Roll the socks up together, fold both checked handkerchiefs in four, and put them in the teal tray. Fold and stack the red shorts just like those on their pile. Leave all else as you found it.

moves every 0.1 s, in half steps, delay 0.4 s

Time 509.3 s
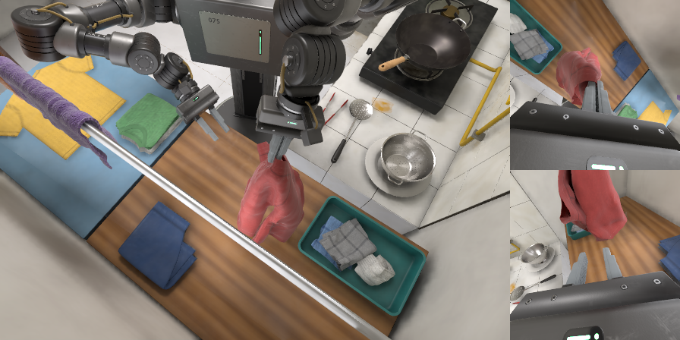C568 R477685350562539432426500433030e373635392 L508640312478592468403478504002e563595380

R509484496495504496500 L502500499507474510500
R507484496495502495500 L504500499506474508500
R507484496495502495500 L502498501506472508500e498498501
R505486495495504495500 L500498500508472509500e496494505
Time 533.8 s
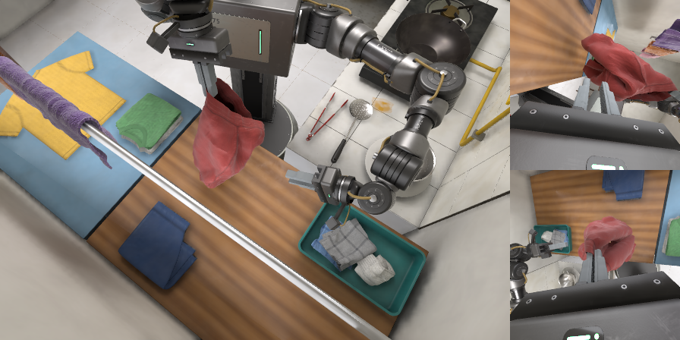C568 R476633346510592462410525536002e427588419 L520684320416539538465408517020e607651362

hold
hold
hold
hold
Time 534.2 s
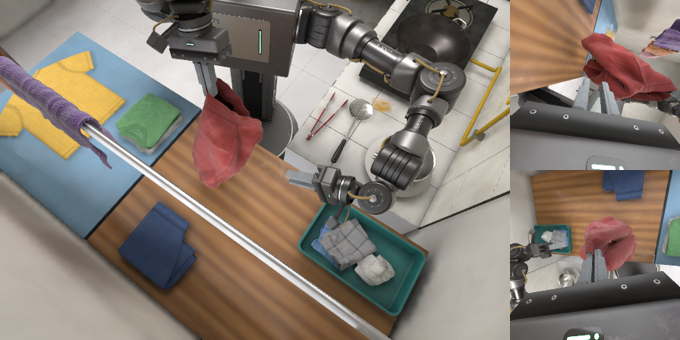C568 R476633346510592462410525536002e427588419 L520684320416539538465408517020e607651362

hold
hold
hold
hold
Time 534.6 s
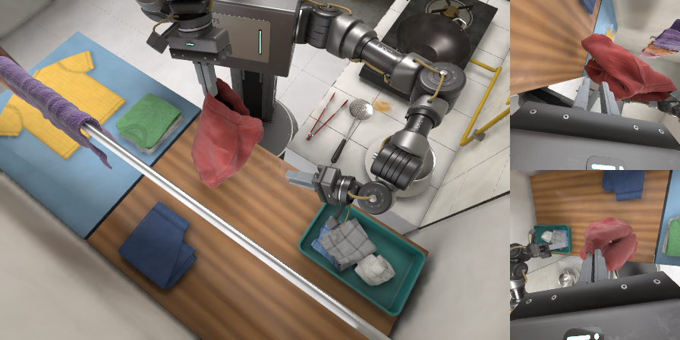C568 R476633346510592462410525536002e427588419 L520684320416539538465408517020e607651362

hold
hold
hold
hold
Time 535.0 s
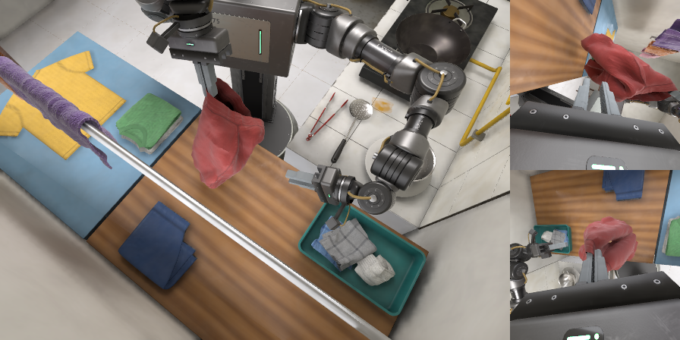C568 R476633346510592462410525536002e427588419 L520684320416539538465408517020e607651362

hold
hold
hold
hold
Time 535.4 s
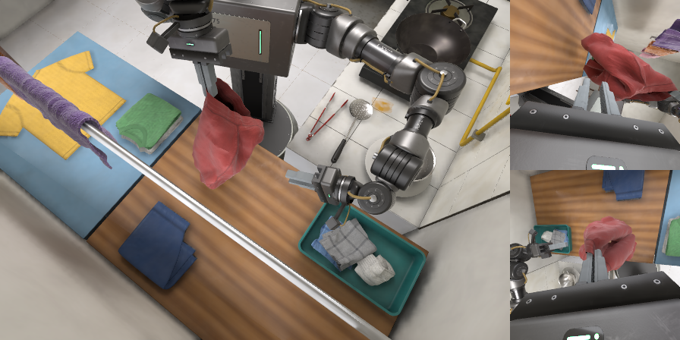C568 R476633346510592462410525536002e427588419 L520684320416539538465408517020e607651362

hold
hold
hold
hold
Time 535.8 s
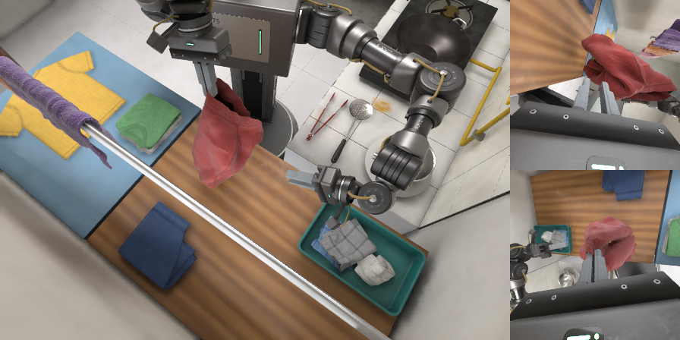C568 R476633346510592462410525536002e427588419 L520684320416539538465408517020e607651362

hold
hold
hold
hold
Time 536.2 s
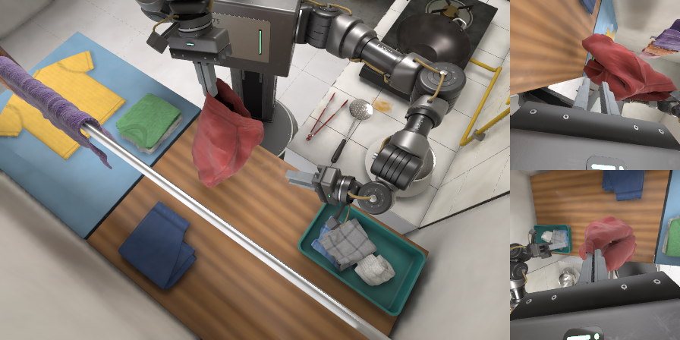C568 R476633346510592462410525536002e427588419 L520684320416539538465408517020e607651362

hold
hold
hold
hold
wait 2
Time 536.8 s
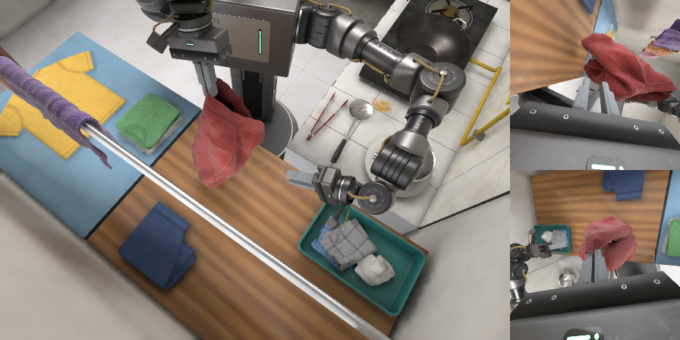C568 R476633346510592462410525536002e427588419 L520684320416539538465408517020e607651362

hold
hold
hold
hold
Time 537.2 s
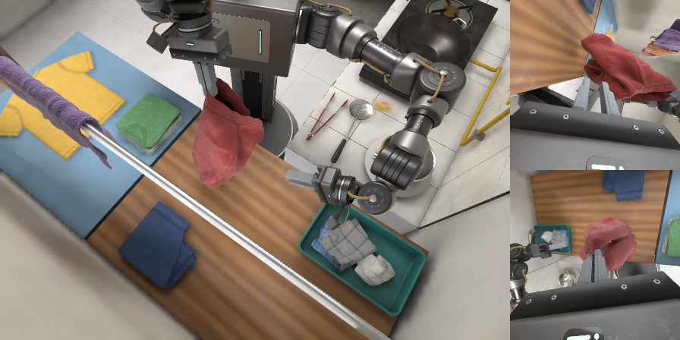C568 R476633346510592462410525536002e427588419 L520684320416539538465408517020e607651362

L499500502500500500512
L499498504498500499500
L496494505492500498500
L495488509487498496500
L494482515479496494500
L492478521473496494500
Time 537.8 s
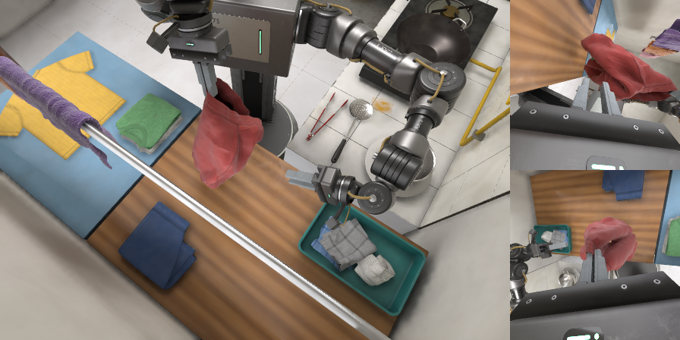C568 R476633346510592462410525536002e427588419 L520684320416539538465408517032e607651362

L492474523467496493500e524464534
L491470524465496492500e521462535
L491468524463494492500e523464538
L489470524463494492500
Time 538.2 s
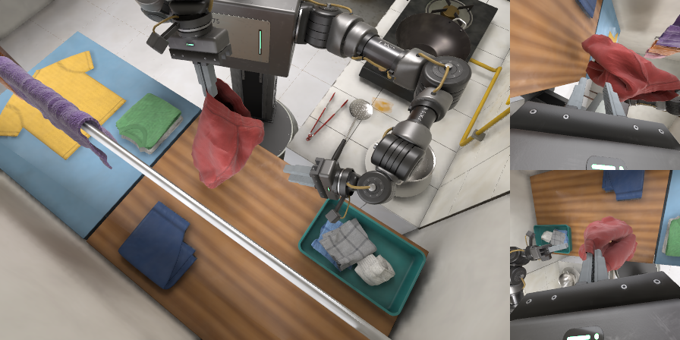C568 R476634346510592462410525536002e427588419 L519681322417546531461412528032e610647365

L491470524463494492500
L491468524463496492500
L489468524463496492500
L489468524463496492500
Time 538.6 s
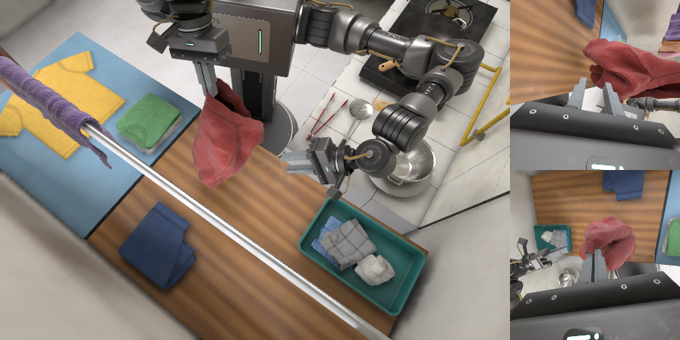C568 R476633346510592462410525536002e427588419 L517675327419557515456424547032e615640372

L491468524465496492500
L492466523465494492500
L492466523463494492500
L489466524463496492500e504470528
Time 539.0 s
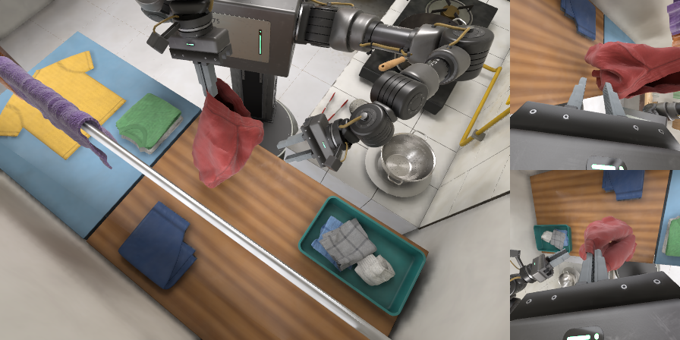C568 R476633346510592462410525536002e427588419 L515669332422563498450440563032e618636378

L489466524463496492500
L489466524465496492500
L491466524465494492500
L491464524463494492500
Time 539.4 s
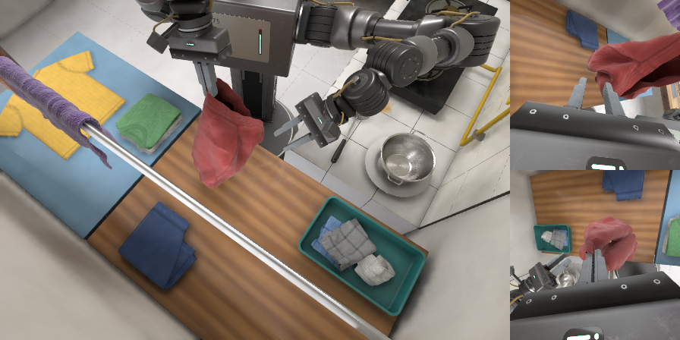C568 R476633346510592462410525536002e427588419 L514663336426564479445460574032e619631383

L489464524465496492500
L485466525467496493500
L474470526471496494500
L463472529474496495500e463454500
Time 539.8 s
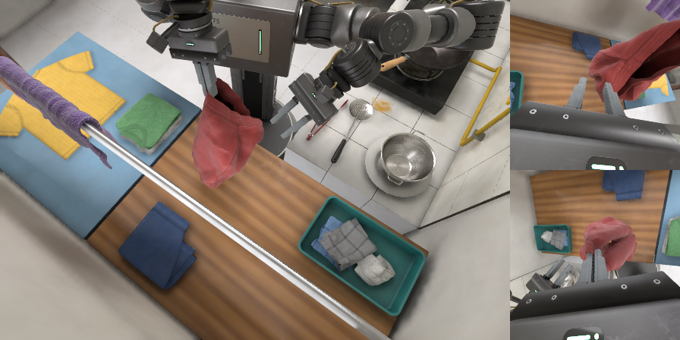C568 R476633346510592462410525536002e427588419 L512656341430560461441482579032e619625388

L448478531483498495500
L439484531490498497500
L443490525
L455494520
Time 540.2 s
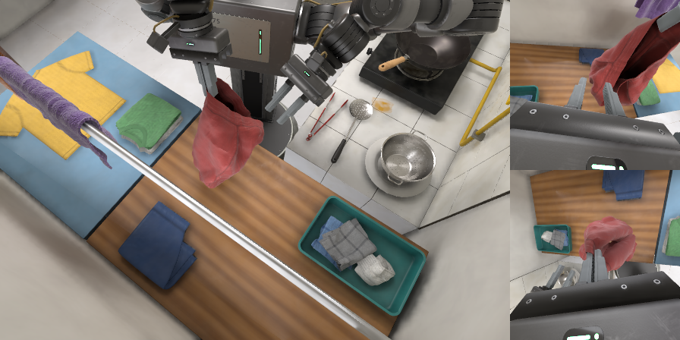C568 R476633346510592462410525536002e427588419 L508650346434553447438501579032e615618390

L471496513
L488498507
L495500503
L499500502
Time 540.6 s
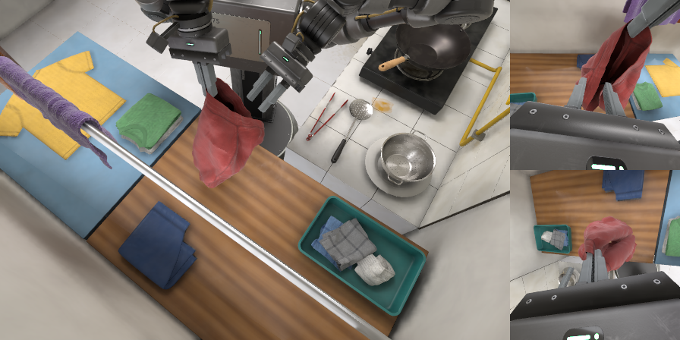C568 R476633346510592462410525536002e427588419 L497647351435552444437506578032e604608389

hold
hold
hold
hold
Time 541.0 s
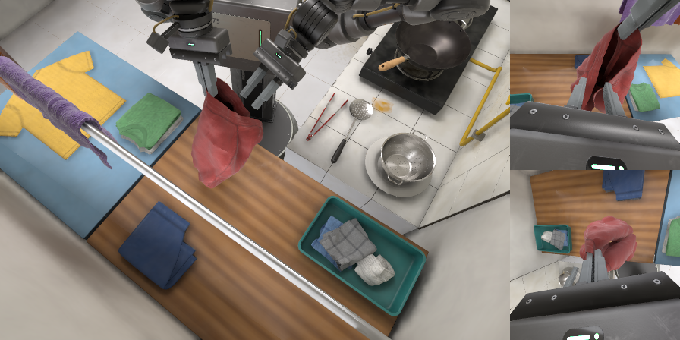C568 R476633346510592462410525536002e427588419 L495647352435552444438505578032e602606389

hold
L498500499
L497502497
L495504495
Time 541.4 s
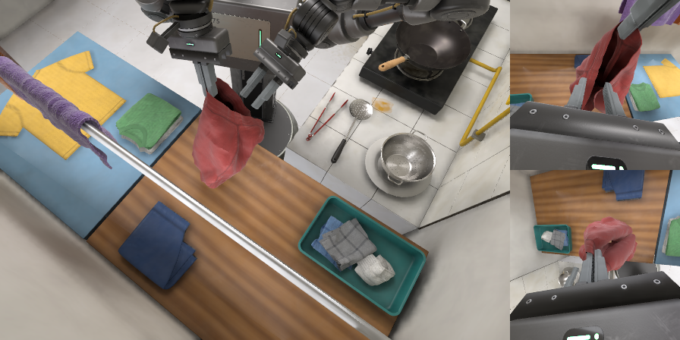C568 R476633346510592462410525536002e427588419 L495647352435552444438505578032e602606389

L492506491
L487510486498502499500
L481514480
L478518475
L476518474
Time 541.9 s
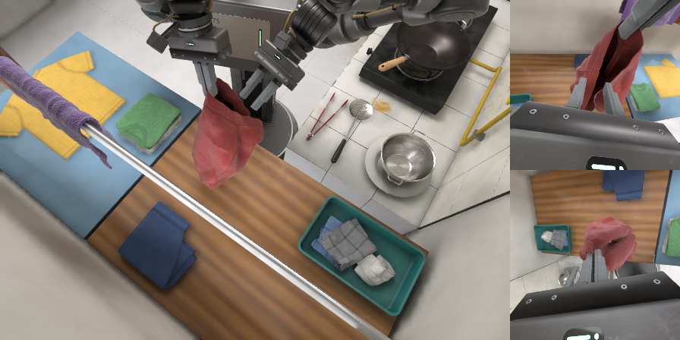C568 R476633346510592462410525536002e427588419 L494648351435552444438505578032e601607388

L475520478e475500478
L476518481
L482514484
L486510490
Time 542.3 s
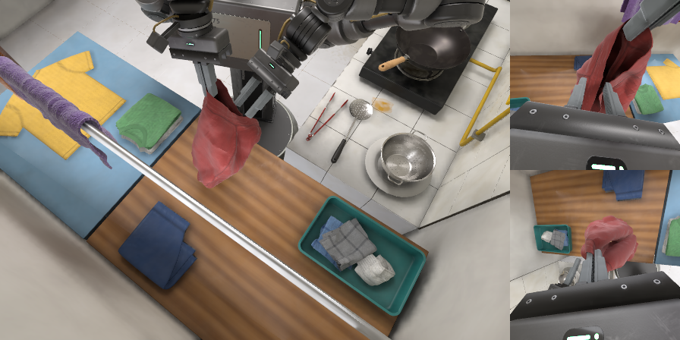C568 R476633346510592462410525536002e427588419 L490651346435552445438506578032e597607383

L493506494
L497502497
hold
hold
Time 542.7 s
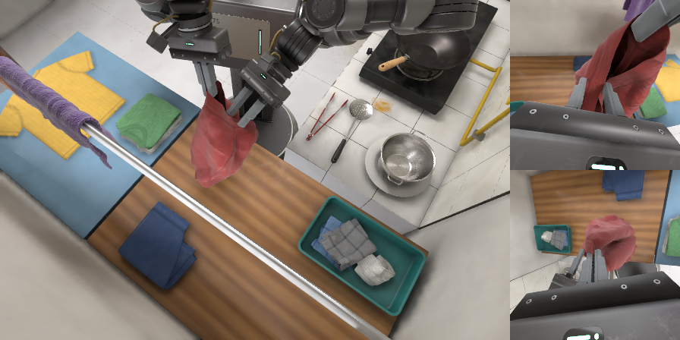C568 R476633346510592462410525536002e427588419 L487654343435552445438506578032e593608379

hold
L500500500500500500468
hold
hold
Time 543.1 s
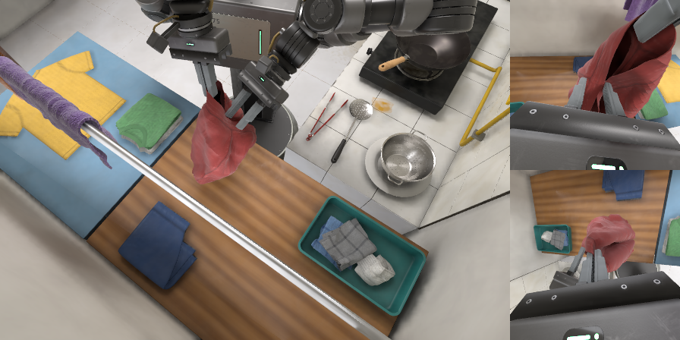C568 R476633346510592462410525536002e427588419 L486655343435552445438506578032e592608379

hold
hold
hold
hold
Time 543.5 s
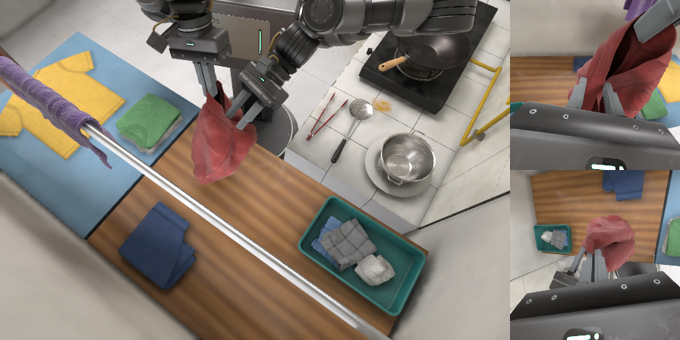C568 R476633346510592462410525536002e427588419 L486655343435552445438506578016e592608379

hold
hold
hold
hold
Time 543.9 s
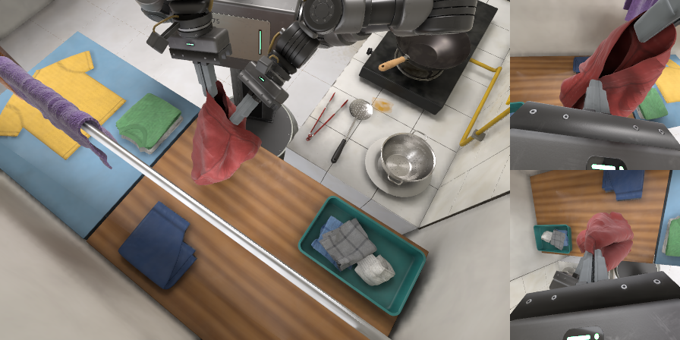C568 R476633346510592462410525536002e427588419 L486655343435552445438506578000e592608379

hold
hold
hold
hold
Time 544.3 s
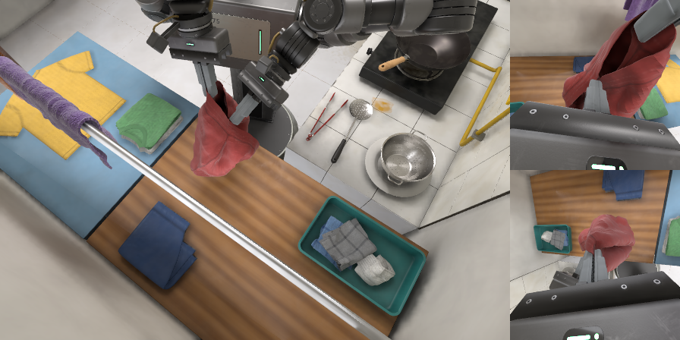C568 R476633346510592462410525536002e427588419 L486655343435552445438506578000e592608379

hold
hold
hold
hold
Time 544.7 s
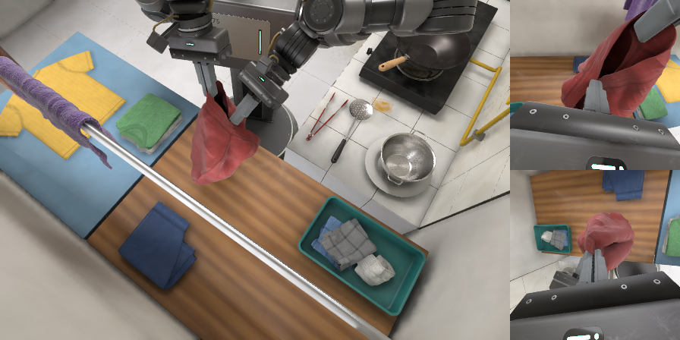C568 R476633346510592462410525536002e427588419 L486655343435552445438506578000e592608379

hold
L499498502500500500530
L501498502
L507494506
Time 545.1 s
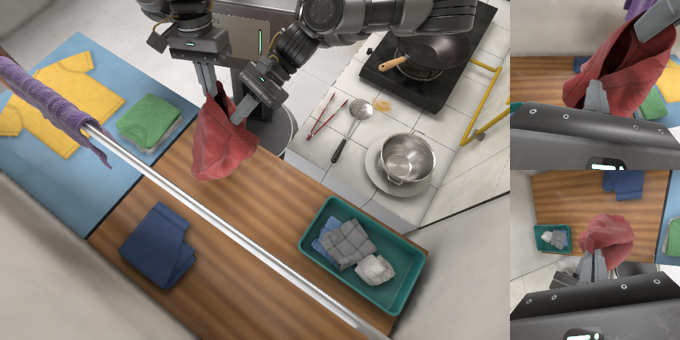C568 R476633346510592462410525536002e427588419 L486655343435552445438506578000e592608379

L514490508
L523484513
L531480517
L535476522
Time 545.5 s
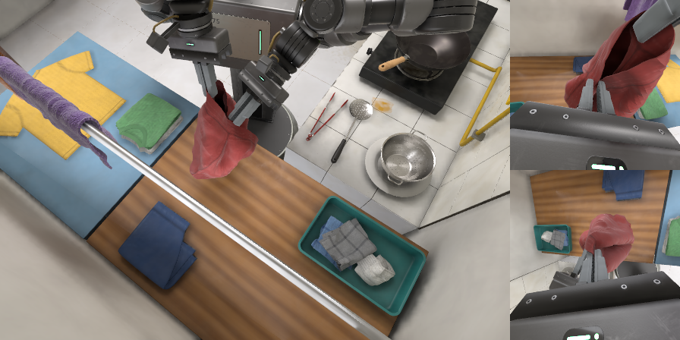C568 R476633346510592462410525536002e427588419 L487654343435552445438506578023e593608379

L537472523
L535472522
L533476522
L527482516
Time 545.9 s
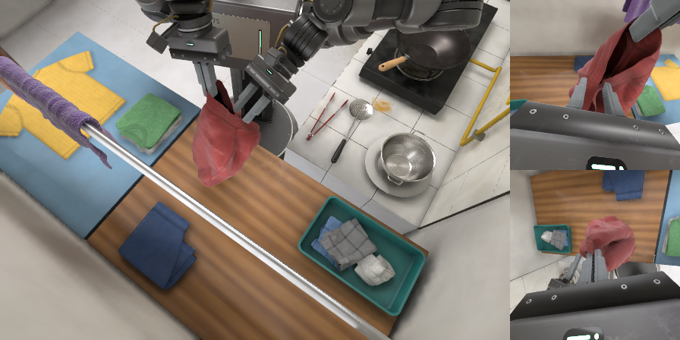C568 R476633346510592462410525536002e427588419 L492651346435552445438506579030e599608384

L520486512
Le510508501
L503496503
hold
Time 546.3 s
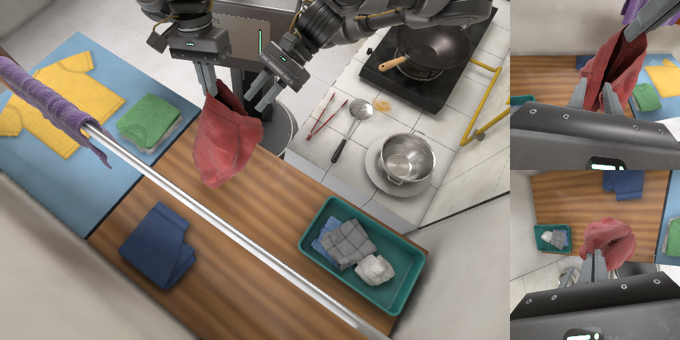C568 R476633346510592462410525536002e427588419 L498646350435552445438506579030e604609388

L502498501
hold
hold
hold
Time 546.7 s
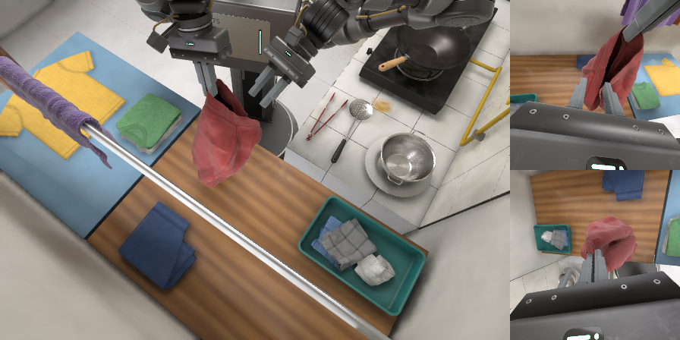C568 R476633346510592462410525536002e427588419 L500645351435552445438506578030e607611389

hold
hold
hold
hold
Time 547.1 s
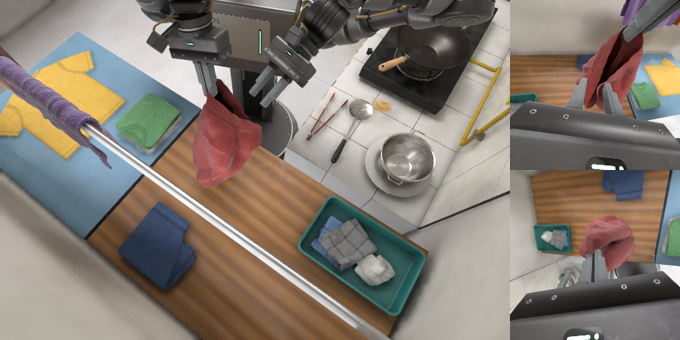C568 R476633346510592462410525536002e427588419 L500645351435552445438506578030e607611389

hold
hold
hold
hold
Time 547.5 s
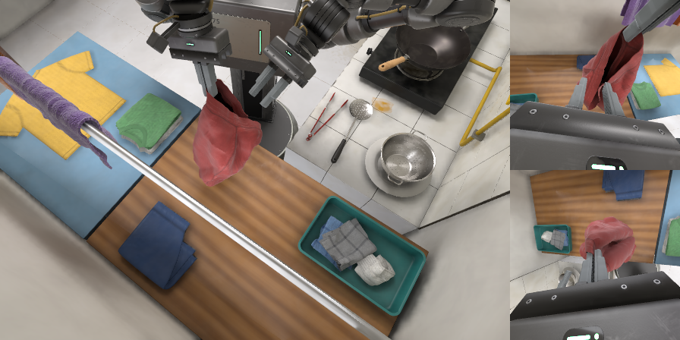C568 R476633346510592462410525536002e427588419 L500645351435552445438506578030e607611389

hold
hold
L496500499
L493498496
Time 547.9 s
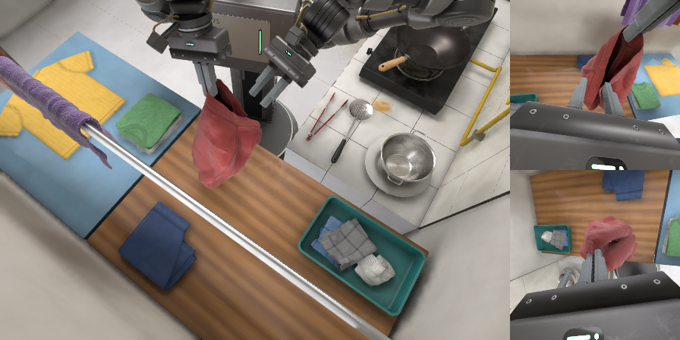C568 R476633346510592462410525536002e427588419 L500645351435552445438506578030e607611389

L484494489499500502500
L476492483
L470490481
L466492480
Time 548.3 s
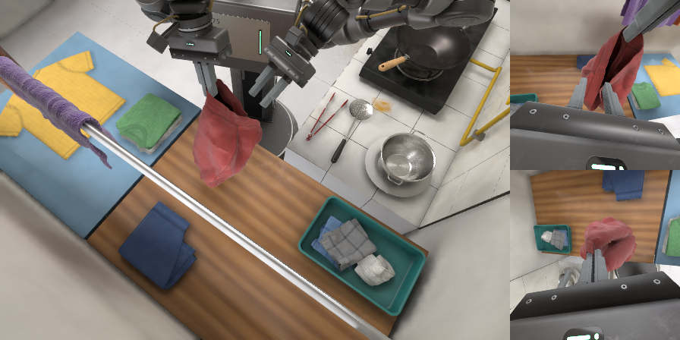C568 R476633346510592462410525536002e427588419 L500645351435552445438506578030e607610389

L467498484498498499500
L470506487
L474510490
L476514491
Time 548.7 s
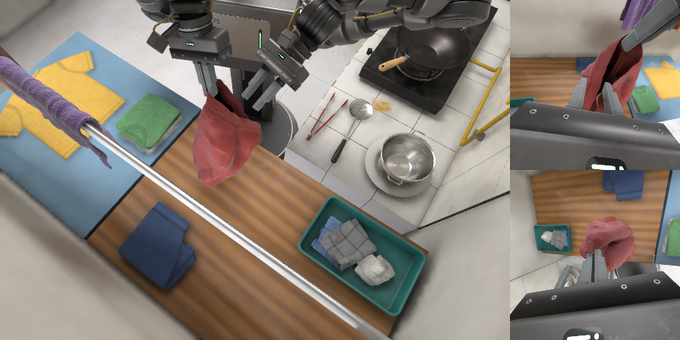C568 R476633346510592462410525536002e427588419 L494643347434551445438506578030e602609386

L477516492
L480518490
L482518489
L484520489
